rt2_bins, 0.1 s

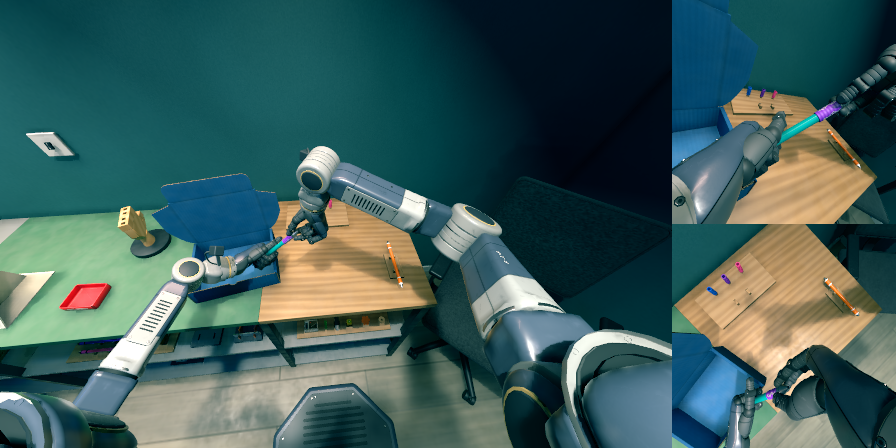R 504 71 1020, -2 72 -69, 23 -67 -71, 6, tips 15 35 124, 23 55 125, 6 57 126, -9 40 60, -21 40 55. L 482 121 904, -19 -85 -49, -98 18 7, 0, tips 54 -100 78, 23 -46 58, 5 -44 53, -13 -41 49, -29 -39 52. Base. Head -5 48. Camera 113 -5 1484, 66 -6 -74, -9 -100 0

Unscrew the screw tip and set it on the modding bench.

0 127 128 127 129 102 153 255 128 128 128 128 128 128 128 128 128 128 129 127 128 128 128 128 128 128 128 128 128 255 128 128 128 128 128 131 128 129 129 128 129 132 128 127 131 128 128 128 128 128
